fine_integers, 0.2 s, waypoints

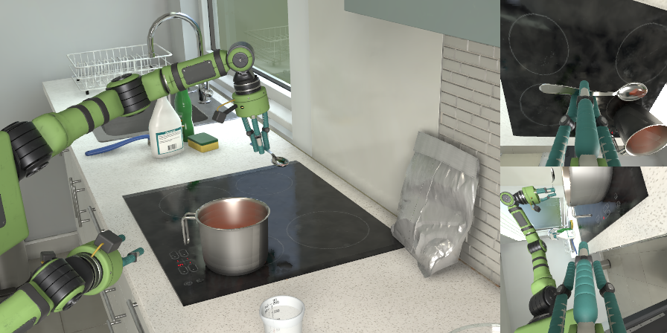R 362 119 130, -13 95 -28, 53 -17 -83, 36. L 417 643 152, 15 5 -99, 98 -13 14, 17. Camera 1026 -760 710, -39 84 -37, 92 39 -6
36208,11851,12999,-17580,-6072,-2694,3602,41691,64262,15177,23046,20314,2219,1732

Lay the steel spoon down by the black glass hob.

36229,11845,12989,-17559,-6060,-2680,3604,39818,68476,11677,22161,20693,1485,0
